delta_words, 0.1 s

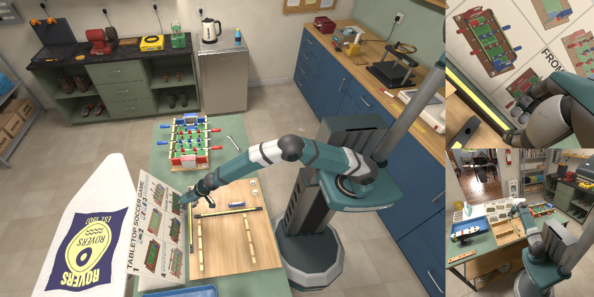R -207 1002 538, -8 99 10, -99 -7 -13, 19, tips 15 30 124, 21 64 125, 4 64 125. Base. Camera 1053, -3 74 68, 100 4 0

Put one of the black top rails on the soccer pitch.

R down 4 tipaway 0 open 1t500501500m500500500 B500500500
